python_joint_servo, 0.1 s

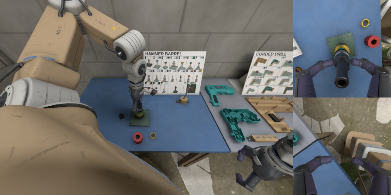R joints 112 18 -114 114 -66 11 -3, 342 -157 100, 0 0 -100, -99 -12 0, 46, tips 0 -32 130, 0 31 131. L joints 126 47 -126 137 -67 10 -156, 283 303 121, 0 0 -100, -87 -50 0, 39, tips 0 29 130, 0 -27 131. Torso joints 524. Base. Head 43 48. Camera 78 55 542, 49 46 -74, 68 -74 0
right.servo_j([1.955, 0.306, -1.994, 1.984, -1.151, 0.199, -0.048])
right.gripper.move(0.046)
right.move_thumb(0.000, -0.032, 0.130)
right.move_index(0.000, 0.031, 0.131)
left.servo_j([2.204, 0.824, -2.197, 2.390, -1.175, 0.170, -2.724])
left.gripper.move(0.039)
left.move_thumb(0.000, 0.029, 0.130)
left.move_index(0.000, -0.027, 0.131)
torso.move(0.524)
base.move(0.000, 0.000, 0.000)
head.move(0.745, 0.832)

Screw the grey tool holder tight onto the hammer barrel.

right.servo_j([1.954, 0.306, -1.995, 1.983, -1.151, 0.199, -0.049])
right.move_thumb(0.000, -0.031, 0.130)
right.move_index(0.000, 0.031, 0.130)
left.servo_j([2.196, 0.827, -2.188, 2.391, -1.184, 0.165, -2.222])
left.gripper.move(0.040)
left.move_index(0.000, -0.028, 0.131)
head.move(0.742, 0.833)
